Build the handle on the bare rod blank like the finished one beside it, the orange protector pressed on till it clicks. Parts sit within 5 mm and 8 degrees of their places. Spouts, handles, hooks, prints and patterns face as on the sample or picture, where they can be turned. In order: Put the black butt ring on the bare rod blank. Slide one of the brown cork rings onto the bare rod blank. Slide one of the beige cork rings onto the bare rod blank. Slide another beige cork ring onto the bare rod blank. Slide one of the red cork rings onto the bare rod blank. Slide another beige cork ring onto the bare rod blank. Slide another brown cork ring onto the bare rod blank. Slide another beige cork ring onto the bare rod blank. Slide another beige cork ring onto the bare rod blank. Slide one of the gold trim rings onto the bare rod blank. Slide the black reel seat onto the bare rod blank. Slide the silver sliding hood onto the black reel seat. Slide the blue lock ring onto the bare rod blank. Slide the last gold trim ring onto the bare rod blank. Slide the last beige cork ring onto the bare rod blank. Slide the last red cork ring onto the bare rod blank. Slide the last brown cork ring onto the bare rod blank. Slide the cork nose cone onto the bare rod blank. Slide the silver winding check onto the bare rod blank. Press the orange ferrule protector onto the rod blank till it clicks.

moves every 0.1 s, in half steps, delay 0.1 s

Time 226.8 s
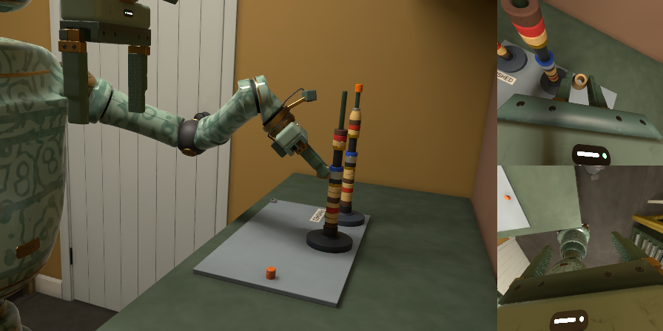C514 R456518385500600501472501404110e398481346 L540550485573568493490500400028e464549539

L496390542
L499390543
L502390543
L504392541502500499500
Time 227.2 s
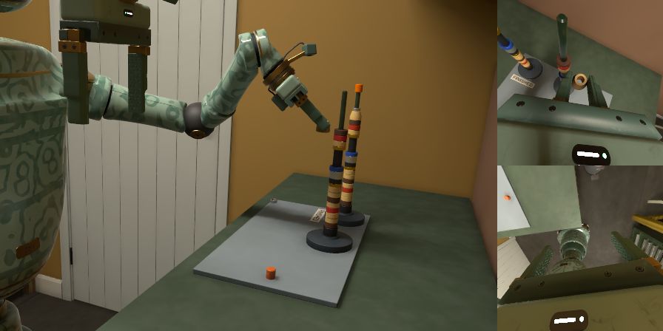C514 R456518385500600501472501404110e398481346 L540530492573568493490500400028e466539540

L505408537
L508428528
L507452518
L502478506
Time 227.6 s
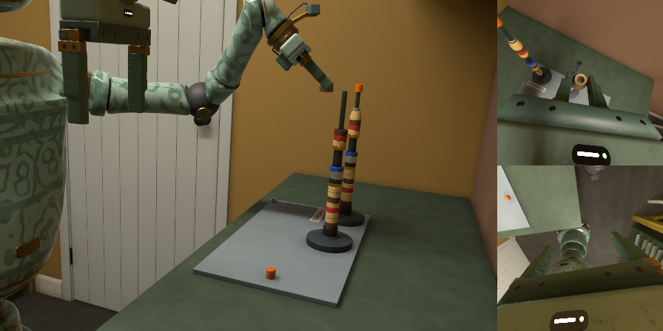C514 R456518385500600501472501404110e398481346 L541511500573568493490500400028e468527539

hold
hold
hold
hold
L517500499
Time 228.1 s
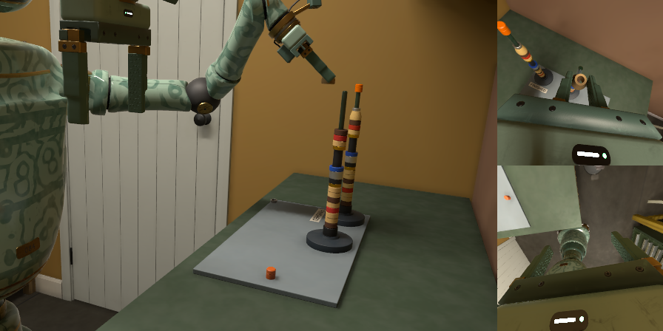C514 R456518385500600501472501404110e398481346 L541508501573568493490500400028e468525539

L536502496
L545504494
L540506495
L526510499
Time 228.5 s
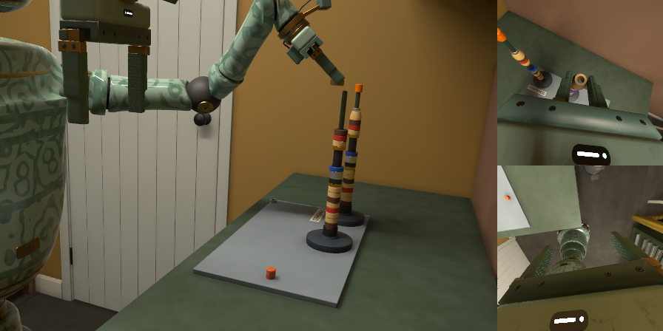C514 R457518384500600501472501404110e398481346 L548509500573568493490500400028e469523534

L511512501
L501514502499500498500
L497512500
L498508501
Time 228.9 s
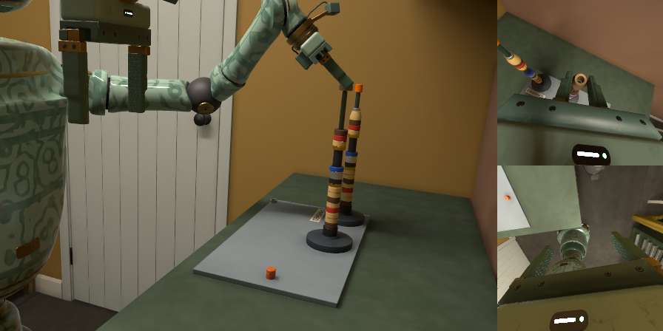C514 R456518385500600501472501404110e398481346 L551511500573567493490500400028e469525534

L500504500
hold
hold
L500512500
L500526500
